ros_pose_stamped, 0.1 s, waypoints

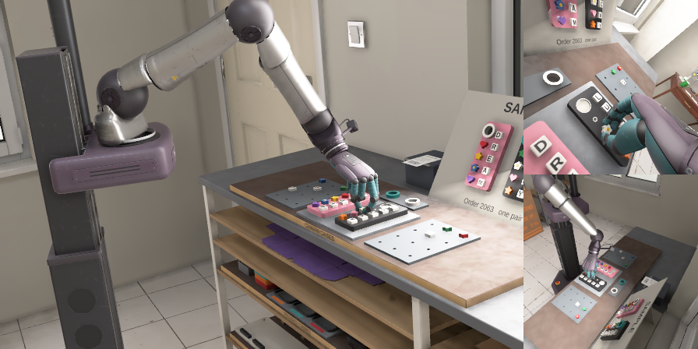R 581 -65 58, 0 0 -100, 58 -81 0, 10, tips 15 33 124, 24 58 126, 6 59 125, -10 43 56, -22 42 51. Base. Camera 145 -1604 639, 12 95 -29, 98 -16 -10
pose: {position: {x: 0.5806, y: -0.0648, z: 0.0577}, orientation: {x: -0.952, y: -0.306, z: 0.000, w: 0.000}}
gripper: {position: 0.0103}
thumb: {thumb_x: 0.0153, thumb_y: 0.0333, thumb_z: 0.1241}
index: {index_x: 0.0242, index_y: 0.0583, index_z: 0.1258}
middle: {middle_x: 0.0062, middle_y: 0.0589, middle_z: 0.1253}
ring: {ring_x: -0.0100, ring_y: 0.0431, ring_z: 0.0561}
little: {little_x: -0.0220, little_y: 0.0415, little_z: 0.0508}
base: {forward: 0.0000, left: 0.0000, turn_left: 0.000}

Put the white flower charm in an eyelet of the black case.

pose: {position: {x: 0.5808, y: -0.0649, z: 0.0577}, orientation: {x: -0.952, y: -0.305, z: -0.001, w: -0.001}}
gripper: {position: 0.0082}
thumb: {thumb_x: 0.0153, thumb_y: 0.0323, thumb_z: 0.1241}
index: {index_x: 0.0242, index_y: 0.0573, index_z: 0.1258}
middle: {middle_x: 0.0062, middle_y: 0.0579, middle_z: 0.1253}
ring: {ring_x: -0.0101, ring_y: 0.0429, ring_z: 0.0560}
little: {little_x: -0.0214, little_y: 0.0416, little_z: 0.0515}
base: {forward: -0.0003, left: 0.0001, turn_left: 0.000}
